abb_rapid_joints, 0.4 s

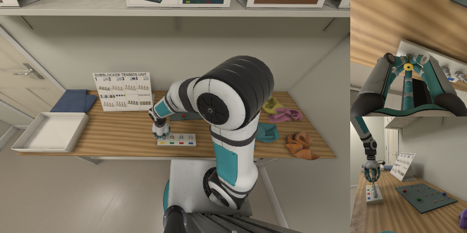R joints -45 18 128 0 34 166, 345 291 76, 0 0 -100, -52 -86 0, 18, tips 0 -17 146, 16 -5 147, 10 14 147, -10 14 146, -16 -5 147. Torso joints 668. Camera 12 192 782, 57 2 -82, 5 -100 0
MoveAbsJ [-45.3,17.7,127.8,0.1,34.3,166.2], vmax, fine, tool0;
g_MoveTo 18.3;
Set_thumb [0.0,-16.8,146.2];
Set_index [15.7,-5.2,146.6];
Set_middle [10.1,13.8,146.5];
Set_ring [-10.3,14.2,146.3];
Set_little [-16.3,-5.2,146.8];
Set_torso [667.6];

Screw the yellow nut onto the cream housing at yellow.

MoveAbsJ [-45.4,17.8,127.8,0.1,34.3,153.9], vmax, fine, tool0;
g_MoveTo 21.5;
Set_thumb [0.0,-19.0,146.3];
Set_index [17.9,-5.6,146.7];
Set_middle [10.6,15.3,146.7];
Set_ring [-10.1,14.8,146.1];
Set_little [-18.3,-6.0,147.2];
